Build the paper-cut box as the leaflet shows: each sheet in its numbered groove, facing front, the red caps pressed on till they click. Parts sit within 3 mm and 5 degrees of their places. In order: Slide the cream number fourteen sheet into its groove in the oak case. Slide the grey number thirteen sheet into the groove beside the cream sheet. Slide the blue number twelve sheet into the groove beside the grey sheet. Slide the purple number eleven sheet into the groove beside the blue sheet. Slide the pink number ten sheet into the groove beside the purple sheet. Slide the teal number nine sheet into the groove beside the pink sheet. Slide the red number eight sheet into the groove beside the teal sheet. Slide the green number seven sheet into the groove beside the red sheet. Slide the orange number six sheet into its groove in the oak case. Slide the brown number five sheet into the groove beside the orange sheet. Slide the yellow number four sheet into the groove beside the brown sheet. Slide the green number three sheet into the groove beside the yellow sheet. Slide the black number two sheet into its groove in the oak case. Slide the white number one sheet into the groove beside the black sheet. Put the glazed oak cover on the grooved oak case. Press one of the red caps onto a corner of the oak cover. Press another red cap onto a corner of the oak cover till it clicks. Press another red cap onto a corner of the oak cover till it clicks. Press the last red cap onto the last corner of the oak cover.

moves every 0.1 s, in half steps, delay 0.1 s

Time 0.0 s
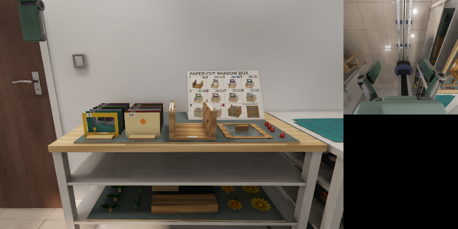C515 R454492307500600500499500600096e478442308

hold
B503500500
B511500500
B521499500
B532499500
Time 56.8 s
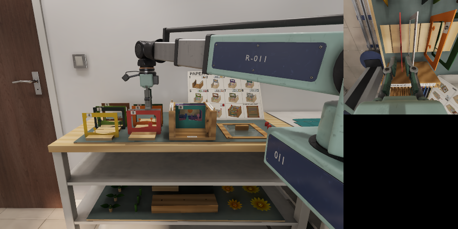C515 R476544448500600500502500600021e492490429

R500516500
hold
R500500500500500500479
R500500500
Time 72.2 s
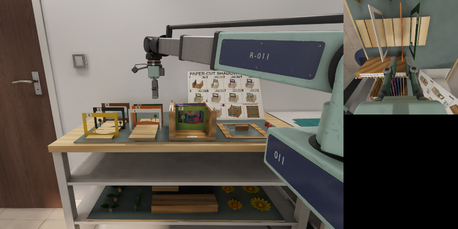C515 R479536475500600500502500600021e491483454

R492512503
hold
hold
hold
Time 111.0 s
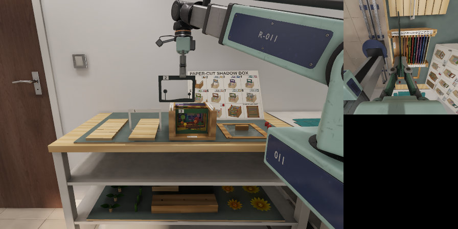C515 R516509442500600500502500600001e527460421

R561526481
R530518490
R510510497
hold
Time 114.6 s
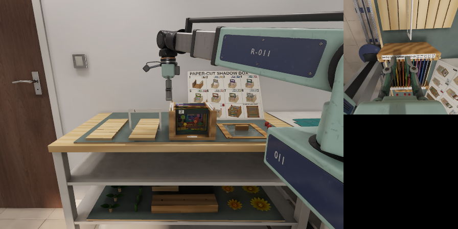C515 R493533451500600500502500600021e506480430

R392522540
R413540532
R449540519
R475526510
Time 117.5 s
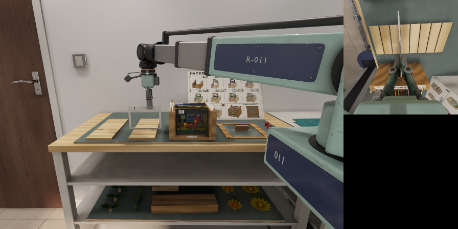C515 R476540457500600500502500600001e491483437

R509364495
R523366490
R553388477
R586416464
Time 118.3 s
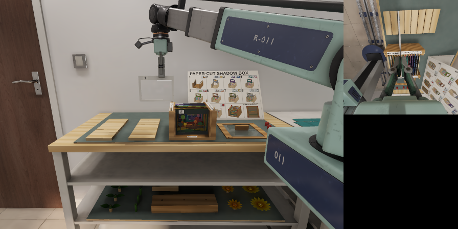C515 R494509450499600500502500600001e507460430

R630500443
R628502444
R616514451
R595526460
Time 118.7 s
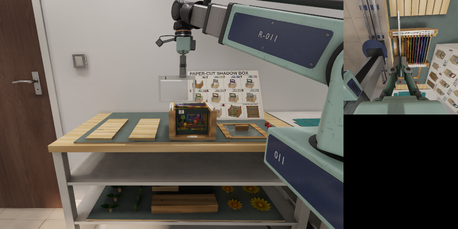C515 R518509439499600500502500600001e531461417

R560526474
R530518487
R510510497
hold
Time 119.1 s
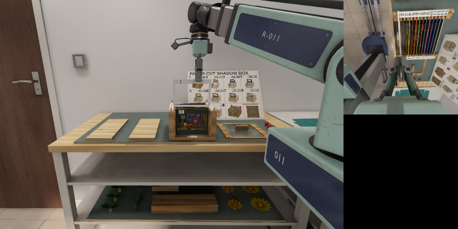C515 R528513435500600500502500600001e538464413

hold
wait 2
R500506500
R500514500
R500526500
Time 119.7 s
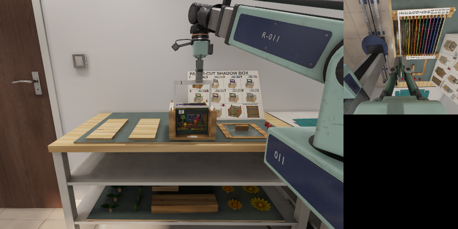C515 R528514435500600500502500600001e538466414

R502540499
R500564497
R499588498
R499604498
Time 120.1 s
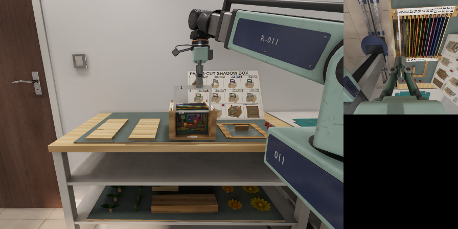C515 R528520435500600500502500600001e538470413

R500604500
R502586499
R502562499
R500536500
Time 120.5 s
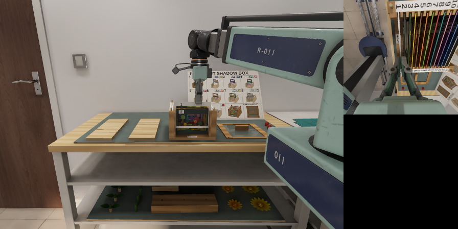C515 R528538435500600500502500600001e538486412

R500518500500500500515
hold
hold
hold
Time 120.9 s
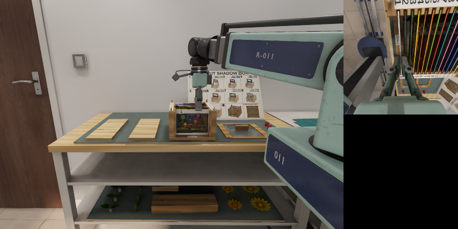C515 R528541435500600500502500600012e538488412

hold
hold
R507470502
R519444508500500500522
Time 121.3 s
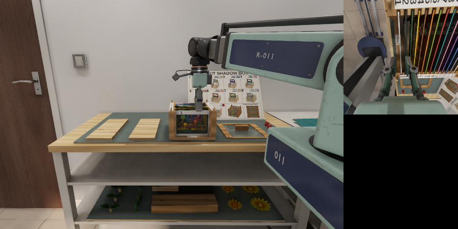C515 R528541435500600500502500600021e539487412

R554444521
R587464534
R613486544
R622494547
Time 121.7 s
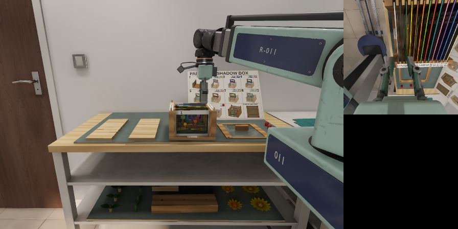C515 R536533438500600500502500600042e544481415

R625498548
R625500548
R625504548
R625510548
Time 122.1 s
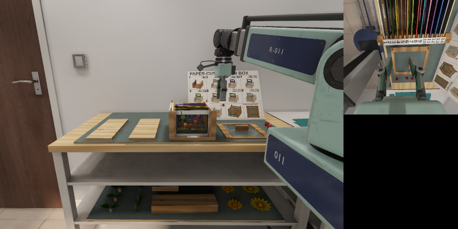C515 R556533446499600500502500600043e561481422

R617530544
R605556541
R576588530
R550608519
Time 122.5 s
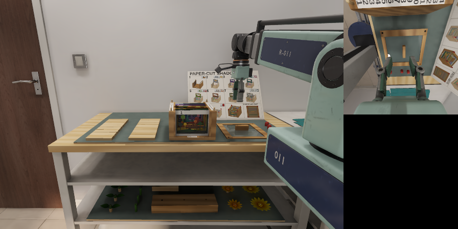C515 R578539454499600500502500600043e580487430

R525616509
R510608503
R503576500
R500542500
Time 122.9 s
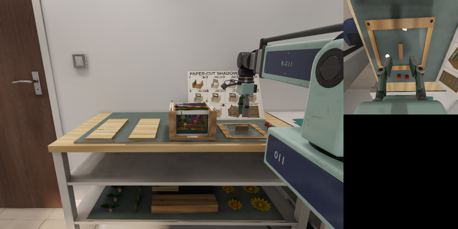C515 R582557456500600500502500600043e582502431

R500516500
R500506500
hold
hold
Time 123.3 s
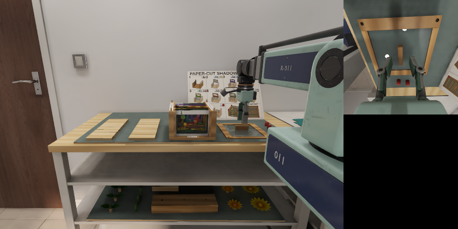C515 R582561456500600500502500600043e582504431

hold
R500518500
R500536500
R500548500
R500548500
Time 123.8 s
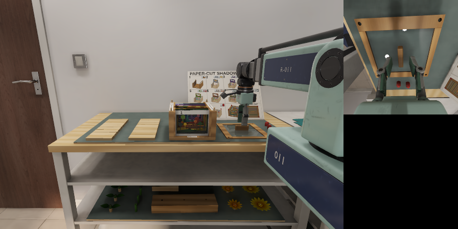C515 R583564456500600500502500600043e582506431

R499534498
hold
hold
R500502500500500500460
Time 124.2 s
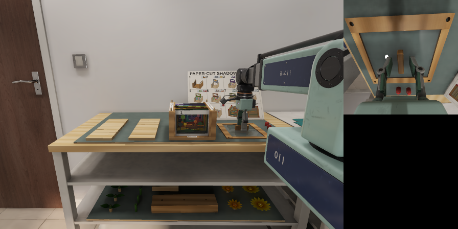C515 R582570456500600500502500600043e582511431

R500500500500500500460
R500500500500500500460
R500500500500500500463
hold
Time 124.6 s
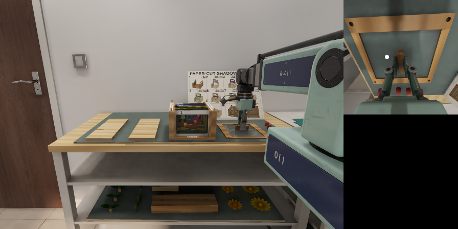C515 R582570456500600500502500600013e582511431

hold
R500494500
R500468500
R500434500
R500400500
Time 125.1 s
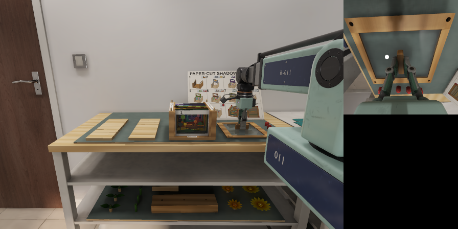C515 R582565456500600500502500600013e582507431

R500380500
R500370500
R493368500
R469380499
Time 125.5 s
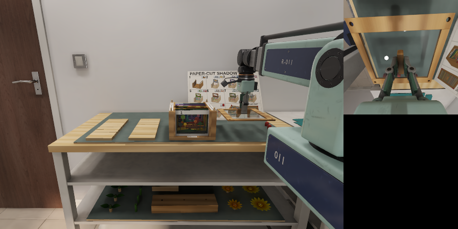C515 R582547456500600500502500600013e582495431

R439400499
R406434499
R383464499
R372488498
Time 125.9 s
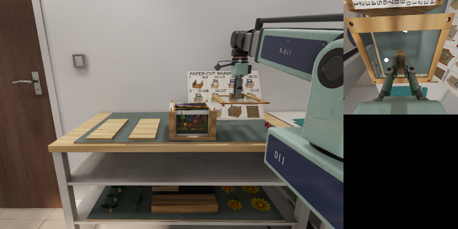C515 R572532455500600500502500600013e575480431

R366496497
R365500495
R365500495
R366500497
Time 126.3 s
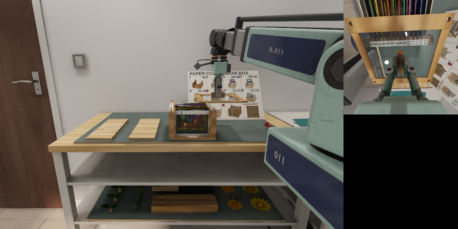C515 R547531455501600500502500600013e552479431

R369500497
R382508498
R402516497
R437518500
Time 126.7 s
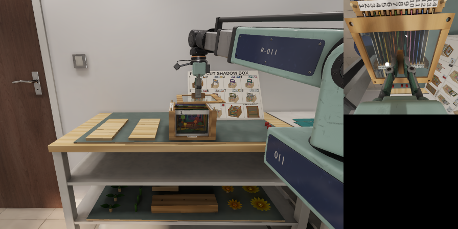C515 R528532455501600500502500600013e539479432

R470512500
R490506500
hold
hold
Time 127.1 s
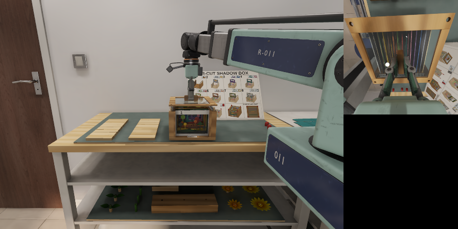C515 R522534455500600500502500600013e532481432

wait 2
R502502499
R502506499
R502512499
R500516500
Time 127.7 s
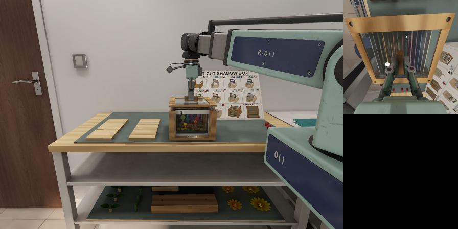C515 R522535454500600500502500600013e532482432

R500520500
R500520500
R500518500
R500512500
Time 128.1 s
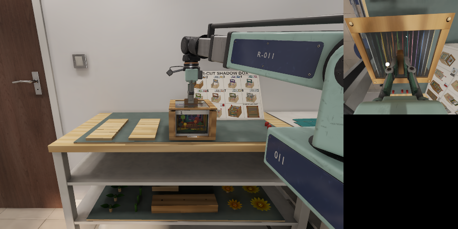C515 R522538454500600500502500600013e532484432

hold
R500502500500500500518
R500502500
hold
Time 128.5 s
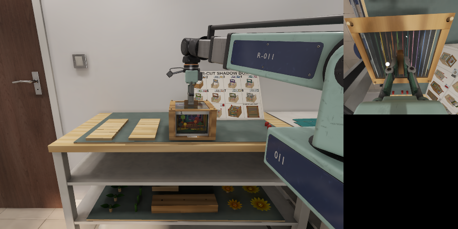C515 R522539454500600500502500600017e532486432

hold
hold
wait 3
R509468498
R522442496
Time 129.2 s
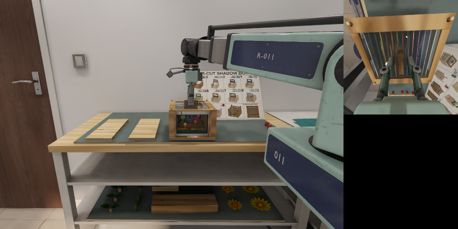C515 R523539454500600500502500600031e532485432

R559442488
R595464480
R622486472
R631496470
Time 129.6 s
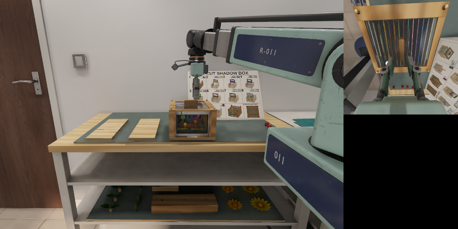C515 R530531453500600500502500600031e539479430

R634500470
R635500472
R636500471
R635500469
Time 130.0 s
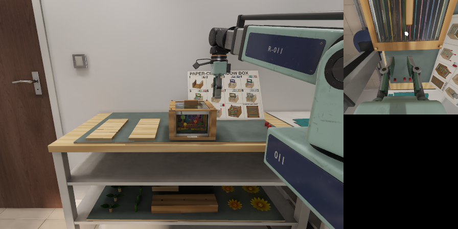C515 R556531447499600500502500600031e563479423

R635500469
R634500470
R634502470
R634506470
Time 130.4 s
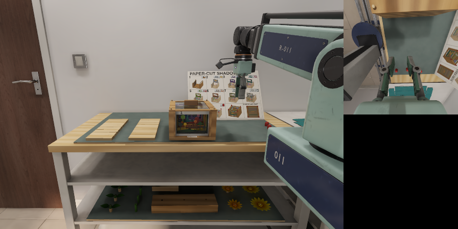C515 R578531442499600500502500600031e581479417

R634514470
R630528473
R622550474
R609572477
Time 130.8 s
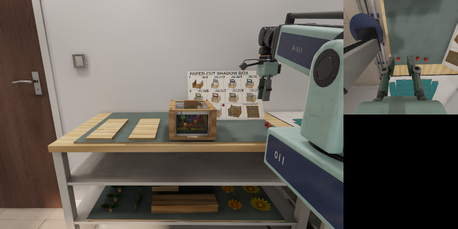C515 R600534437499600500502500600031e599483413

R587594481
R566612484
R543618490
R524610494
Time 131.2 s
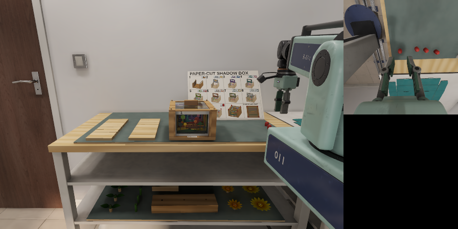C515 R614547434499600500502500600031e607493411

R512578499
R504544499
hold
hold
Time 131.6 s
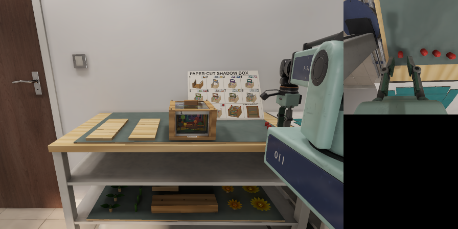C515 R617562434500600500502500600031e609505410

hold
hold
hold
R498518501
R498536501
